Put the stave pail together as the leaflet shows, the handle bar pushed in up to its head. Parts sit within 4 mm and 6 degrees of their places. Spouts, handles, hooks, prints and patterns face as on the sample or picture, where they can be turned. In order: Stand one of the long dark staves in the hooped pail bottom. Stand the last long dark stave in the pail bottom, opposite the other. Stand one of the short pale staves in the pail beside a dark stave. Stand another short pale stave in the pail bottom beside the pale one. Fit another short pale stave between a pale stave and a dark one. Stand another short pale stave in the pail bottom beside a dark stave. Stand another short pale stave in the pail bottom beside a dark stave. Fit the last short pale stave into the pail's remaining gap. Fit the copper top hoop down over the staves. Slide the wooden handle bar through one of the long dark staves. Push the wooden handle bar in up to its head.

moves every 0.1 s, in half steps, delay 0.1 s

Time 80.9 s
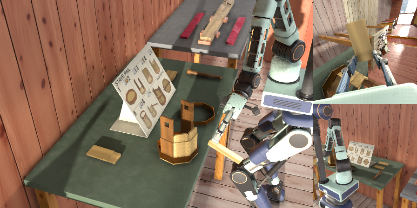C534 R546723516447549431500418443057e604612601

B500493500
hold
hold
hold
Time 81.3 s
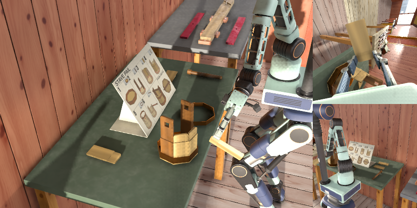C534 R547723520447549431500418443057e605612605

hold
R502500501
R507498510505502509500
R513496519509504519500
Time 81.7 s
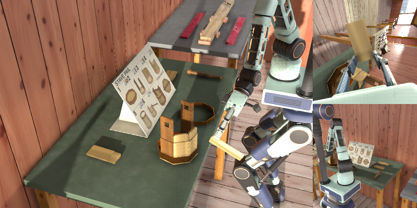C534 R547723520446549431500418442057e605612605

R522496525515506529500
R522498530521510536500
R517496530527512537500
R514498533530512536500
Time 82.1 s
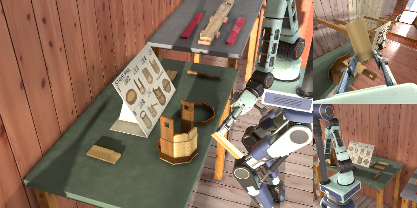C534 R552722526432543440514428432057e612611600

R509494535533514535500
R503494537535516534500
R497490536539516531500
R490488537540516529500
